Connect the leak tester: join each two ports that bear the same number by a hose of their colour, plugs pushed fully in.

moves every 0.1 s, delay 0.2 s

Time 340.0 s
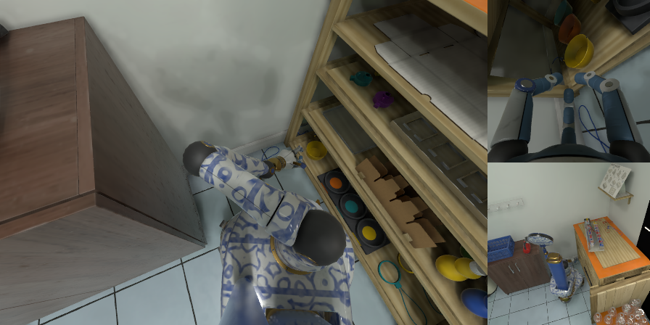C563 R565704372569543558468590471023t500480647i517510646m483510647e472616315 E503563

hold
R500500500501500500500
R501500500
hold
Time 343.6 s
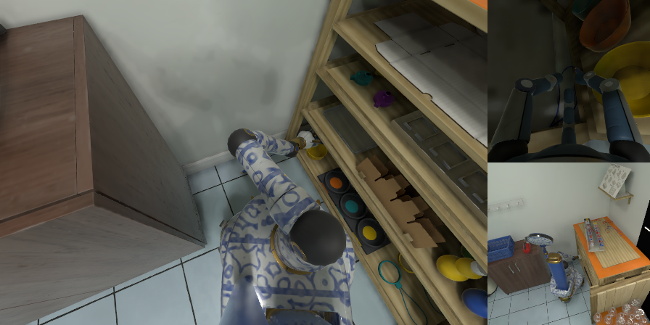C563 R594714406566542562476590464019t500482646i515509646m485509646e501632338 E503563

R510505513497499501500t500496502i505503503m495503503
R510505514498499500500t500495502
R510506513498499500500
R509506513497499500500
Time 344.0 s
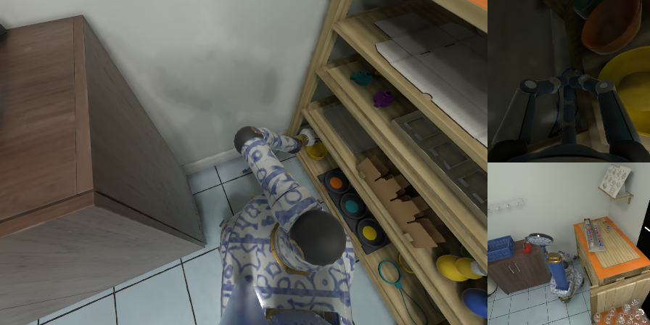C563 R598716411565545562476589461009t500486645i510506644m490506644e507633341 E503563

R509506513497499500500
R509506511498499500500
R507506511498498500500
R507506510
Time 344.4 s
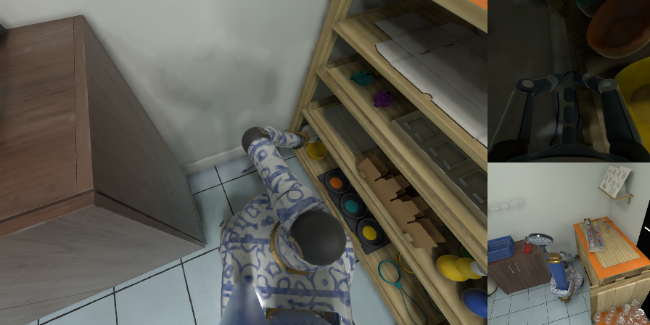C563 R602719417564547561477587457019t500482646i515508646m485509646e513636343 E503563

R506507509498499500500
R506507508498499499500
R506506508498499499500
R506507508498499500500
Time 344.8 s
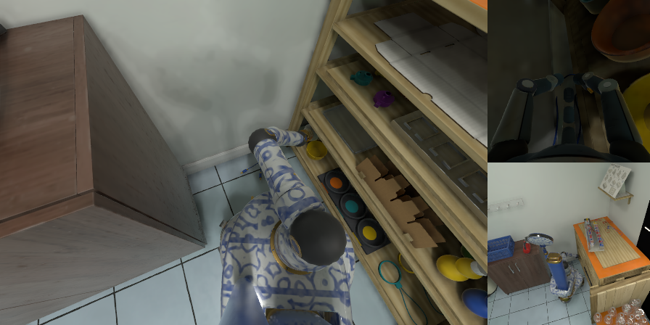C563 R605722421563549560478586454019t500482646i515508646m485509646e518640343 E503563

R506507508498499500500
R505506509
R505507508498499500500
R505507508498498499500
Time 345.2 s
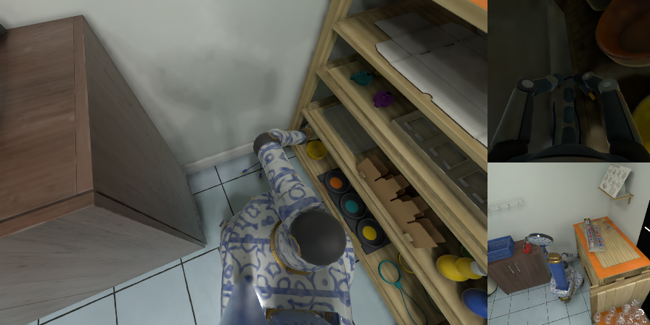C563 R607725425563550560479585451019t500482646i515508646m485509646e522645342 E503563

R504505507
R502504504499499500500
hold
R500500501500500500500
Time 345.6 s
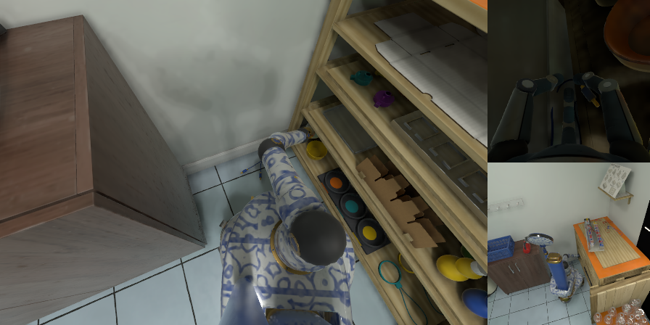C563 R609727428562551560481584449019t500482646i515508646m485509646e526649340 E503563

hold
hold
hold
hold
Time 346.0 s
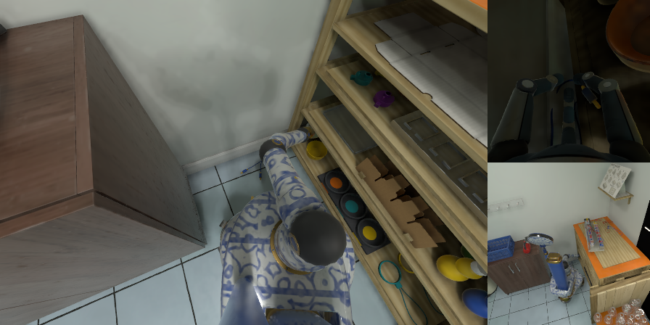C563 R609728428562551559481583448019t500482646i515508646m485509646e526650340 E503563

hold
R501500500500500501500
R503502502499500502500
R504503503498501502500
R504503503498501502500
R504503503498500503500
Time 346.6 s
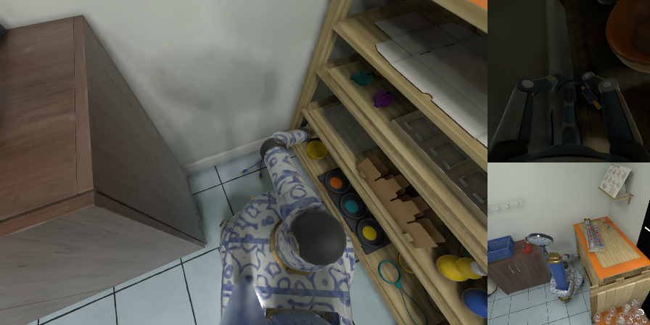C563 R610728429561553559479583448019t500482646i515508646m485509646e529649341 E503563

R504502503498500503500
R502502503499500502500
R501504501
R500504501
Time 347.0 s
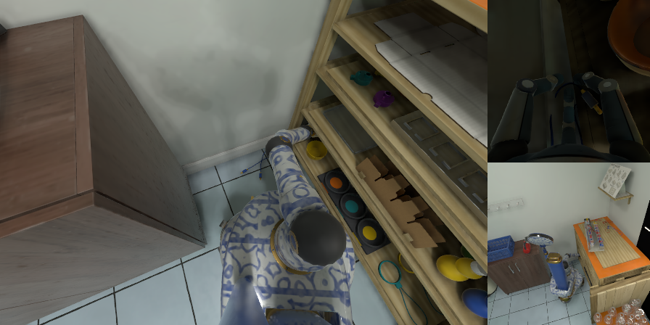C563 R611729430560557557476580445019t500482646i515508646m485509646e533648342 E503563

R500503501
R500503500
R500504500
R500503500
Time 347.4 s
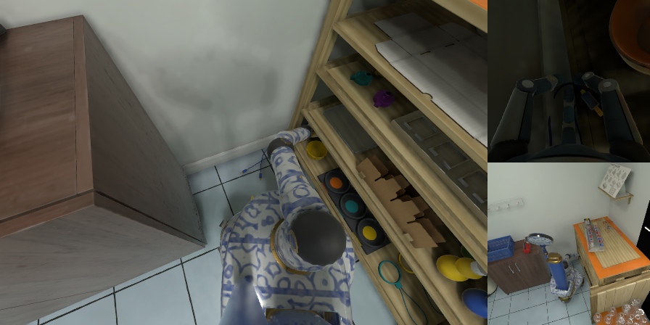C563 R612731430560557557475580445019t500482646i515508646m485509646e534650341 E503563

R500503499
R500503500
R500503500
R500503500
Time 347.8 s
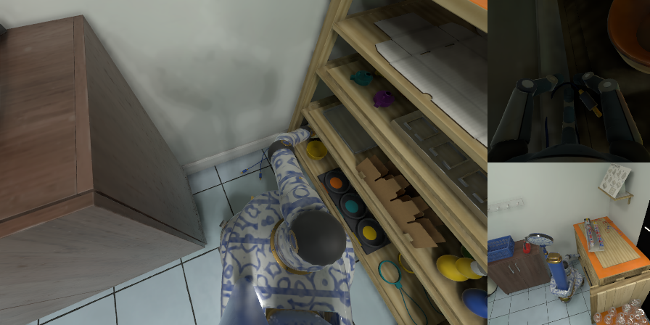C563 R612733430559557557475580445019t500482646i515508646m485509646e534652340 E503563

R500503500
R500499500
Ri500503501
hold
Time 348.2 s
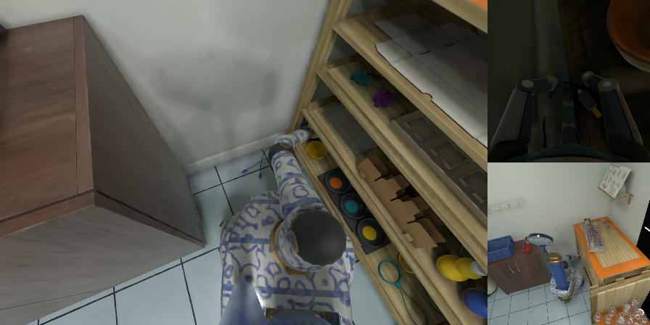C563 R611734430559557557476580445018t500482646i515506646m485507646e535653340 E503563

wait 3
Rt500504500i496498500m504498500
Rt500503499i495497498m504498498
Rt500507497i489494494m510494495
Rt500512495i485491491m515492492
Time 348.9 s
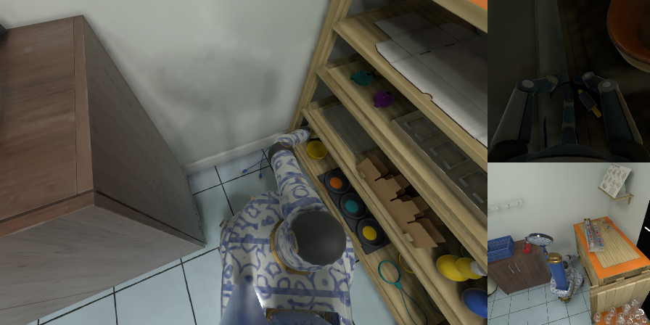C563 R611733430560557557475580445015t500484646i513508647m487508646e534653340 E503563

Rt500499501i502501502m498501502
Rt500497502i502502502m498502502
Rt500498501i501501501m499501501
Ri500501500m500500501
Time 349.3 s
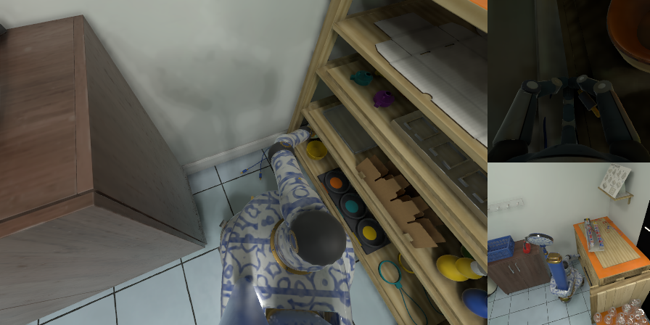C563 R611733430559557557476580445003t500489645i508504644m492504644e534653340 E503563

R500500500t500505498i494497497m506497497
R500501500t500509495i489494493m511493493
R500502500t500498502i504502503m496502502
hold
Rt500500503i500501503m500501503
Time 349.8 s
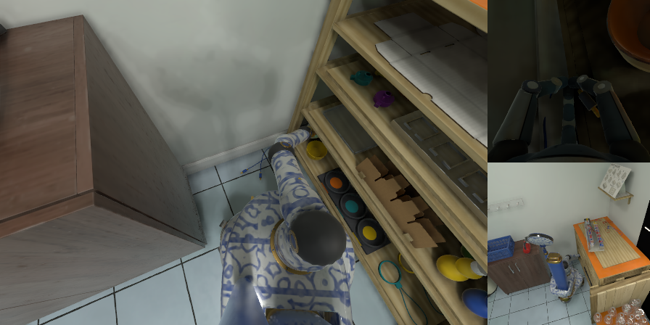C563 R611733430559557557476580445000t500491644i506503643m493503644e535654339 E503563

Rt500504501i497499501
Rt500505500i495497500m504498500
Rt500506499i495497499m505497499
Rt500506499i494496499m506497499
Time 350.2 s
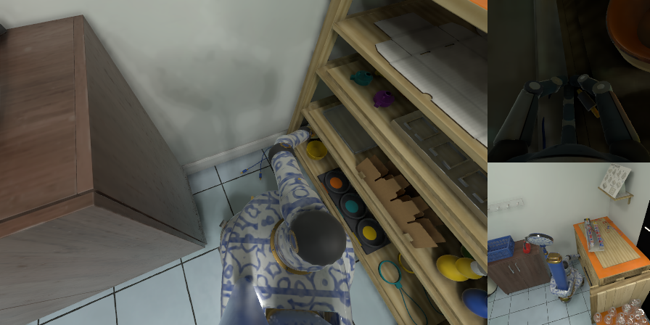C563 R611734430559557557476580445003t500491647i508505647m491505647e535654339 E503563

Rt500506499i494496499m506497499
R500499500t500507499i493496498m507496498
R500497500t500505497i493496496m507497496
R500494499t500510495i487492492m513493493
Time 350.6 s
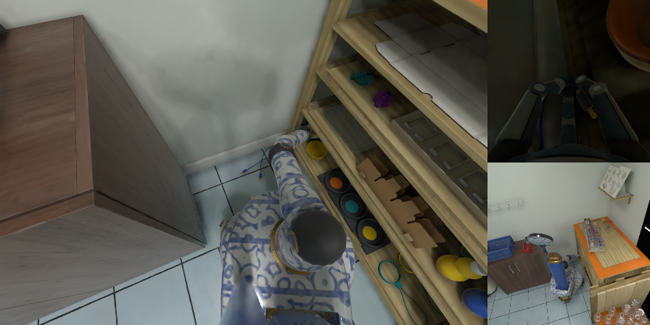C563 R611734430559557557476580445000t500493648i507504649m492504649e535654339 E503563

R499491498t500515492i481488488m519489488
R498489498t500517490i478487484m522488485
R497488497t500517490
R496491497
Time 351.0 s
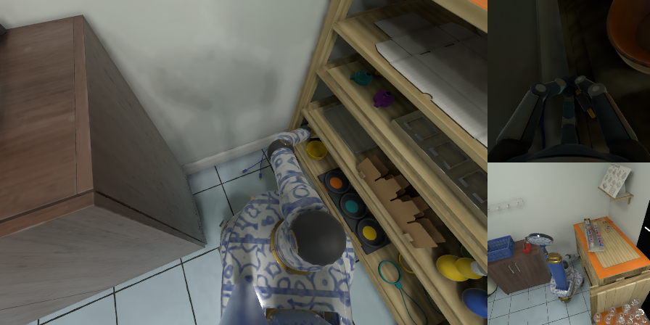C563 R611731430559557557476580445000t500495648i505504649m493504649e532647342 E503563

Ri479487485
hold
hold
R500499500
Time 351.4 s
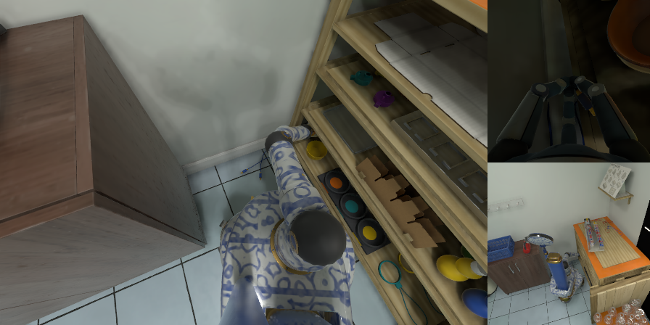C563 R610728429559557557476580445000t500495648i505504649m494504649e531643344 E503563

hold
hold
hold
hold
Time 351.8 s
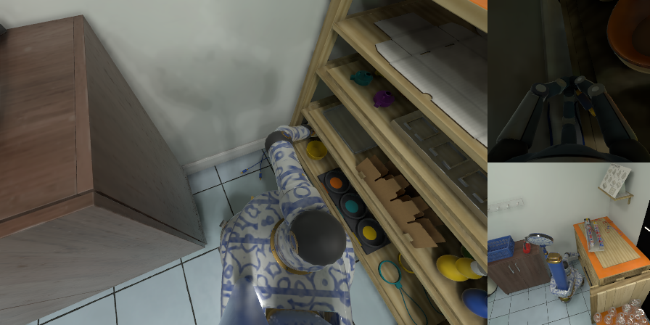C563 R610728429559557557476580445000t500495648i505504649m494504649e531643344 E503563

hold
hold
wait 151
R499498498
R498496497501501500500
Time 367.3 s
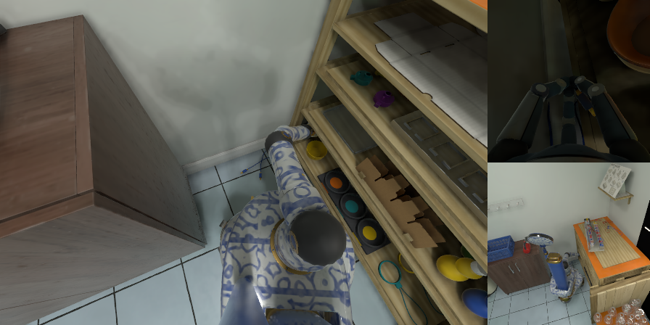C563 R610728429560557557476580445000t500495648i505504649m494504649e531643344 E503563

R496493496502501499500
R495492494503501499500
R495491493503501499500
R495490492503501499500e486494500
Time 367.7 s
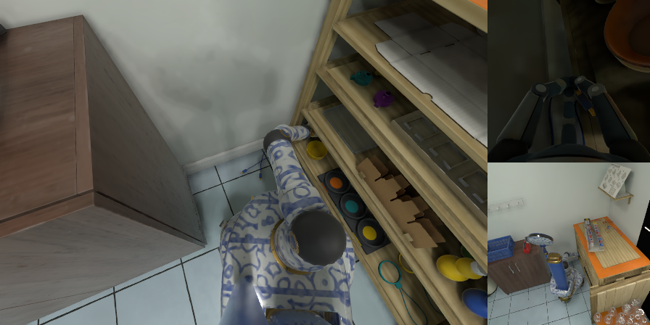C563 R609726427560555557476581447000t500495648i505504649m494504649e527640345 E503563

R494490492503501498500e483495498
R495490493503501498500e486495499
R495490493504501499500
R494490492504501499500
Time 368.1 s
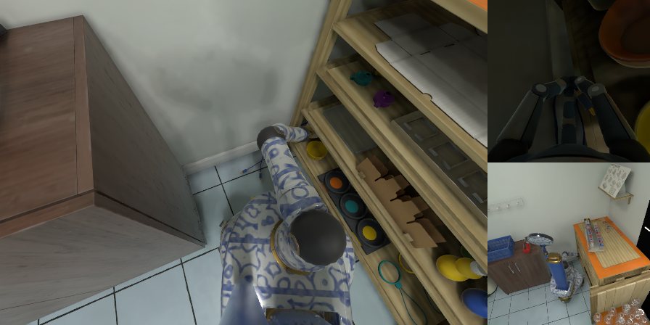C563 R606721424562551559477584452000t500495648i505504649m494504649e522636345 E503563

R494490492503501498500
R494490491503501498500
R492490491504501498500
R491490490504501499500
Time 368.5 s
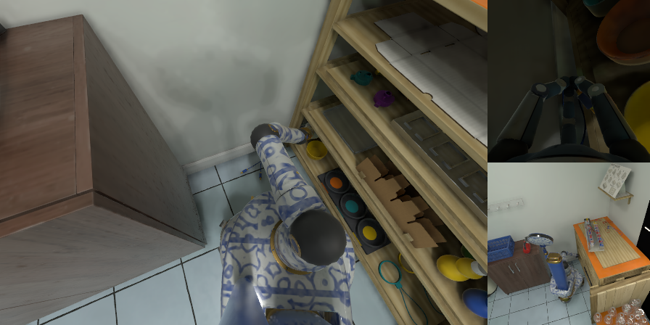C563 R604717421564547561478587456000t500495648i505504649m494504649e516633344 E503563

R491490490504502499500
R491490490505502498500
R490490489505501498500
R490490489504501499500
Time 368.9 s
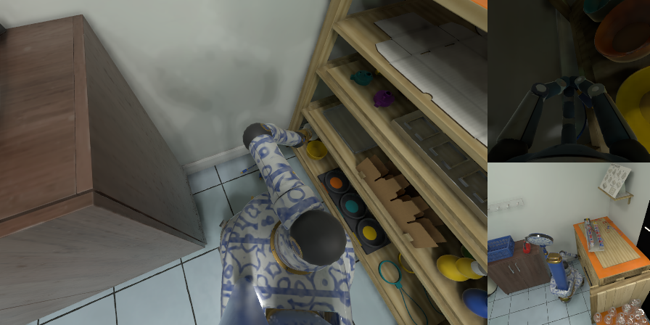C563 R600712416566542563479590462000t500495648i505504649m494504649e509632342 E503563

R490490489504501499500e483499492
R489491490504501499500
R488492489504501499500
R488492488503501499500
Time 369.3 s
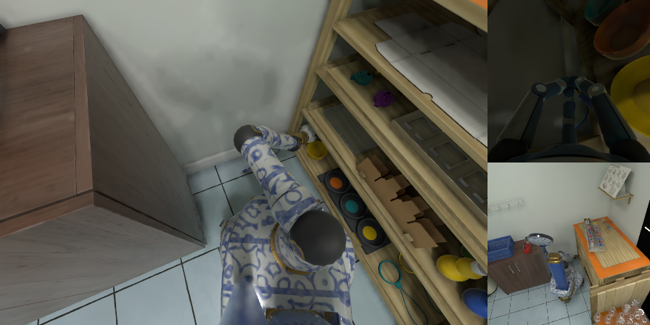C563 R596708411567536564480593469000t500495648i505504649m494504649e502631339 E503563

R487493488503501500500
R486494488503501500500
R486495488502501500500
R486496488502501501500
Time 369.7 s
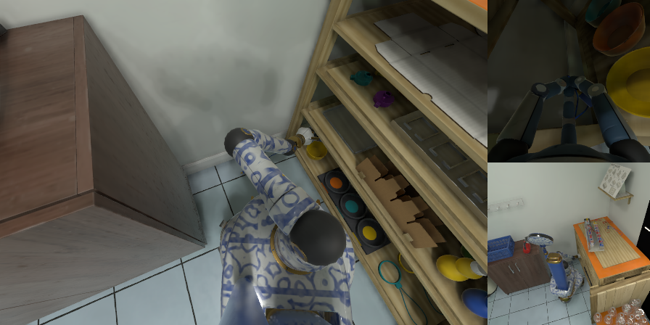C563 R590705406568533565480594474000t500495648i505504649m494504649e495629336 E503563

R485496488502501501500
R485495488501501501500
R485495488500501501500e485493490
R485495488500501502500e486493490
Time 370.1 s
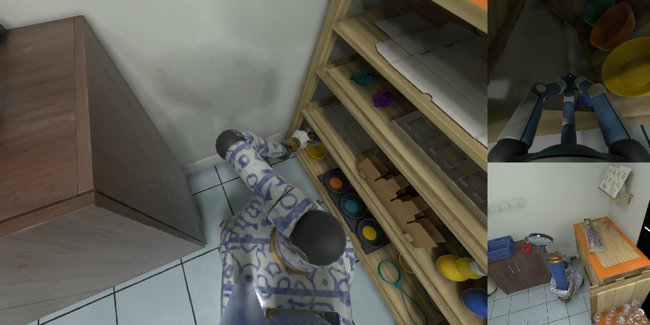C563 R584703401569532565478595477000t500495648i505504649m494504649e489625332 E503563

R485495488500500502500
R485495489499500502500
R484495489498501502500
R484495489498501503500
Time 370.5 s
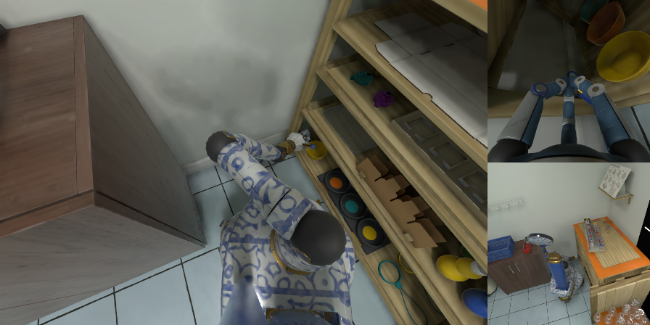C563 R577701395568534565476594477000t500495648i505504649m494504649e483621328 E503563

R485495490498500503500
R486495490497500503500
R489497492
R493498495499500501500
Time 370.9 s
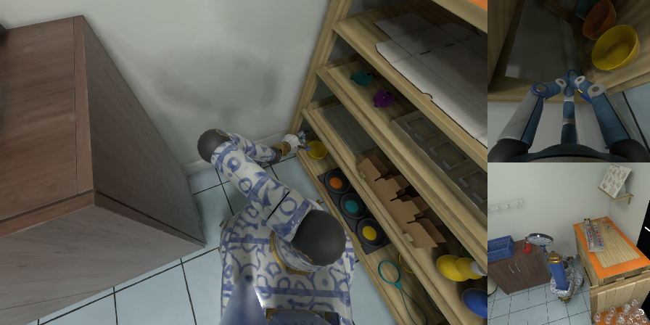C563 R570699390567539564472592474000t500495648i505504649m494504649e479613325 E503563

R496499497
hold
hold
hold
